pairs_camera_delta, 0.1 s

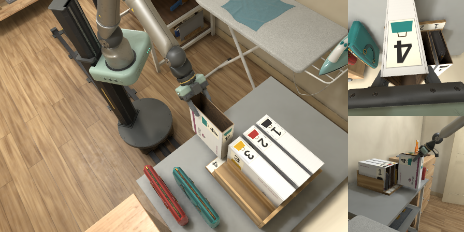R 112 -30 1017, 48 79 37, 79 -58 20, 57. Base. Camera 1142, -13 -49 -86

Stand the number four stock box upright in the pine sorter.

position x=-34 y=+24 z=-9 rotation rx=+0.1 ry=-0.3 rz=-0.3 grip=-3
